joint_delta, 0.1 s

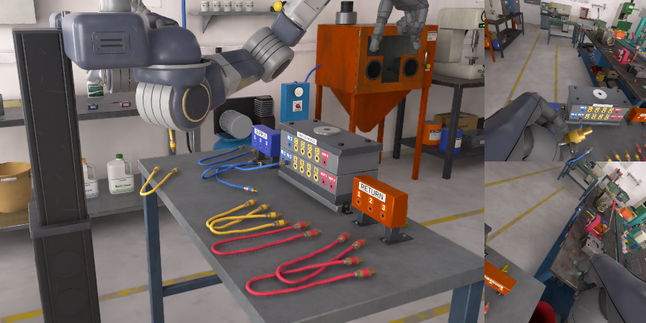R joints -28 103 41 68 -58 -109 -28, 578 -190 1372, 0 0 -100, 100 0 0, 72, tips 15 -12 123, 15 106 124, 6 43 74, -10 40 66, -21 39 60. L joints 90 87 -25 49 99 -114 2, 327 578 1333, 16 -69 -71, -97 -23 0, 4, tips 16 -33 125, 16 -59 126, 7 -45 63, -10 -43 56, -22 -42 51. Torso joints 677. Base. Camera -147 -992 1445, 40 87 -31, 91 -42 0

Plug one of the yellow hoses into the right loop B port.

R499497501504501500498499t500500500i500500500m500500500r500500500l500500500 L512468499572504519542496t502475490i505526488m500500501r500500500l501500500 T502 B500500500
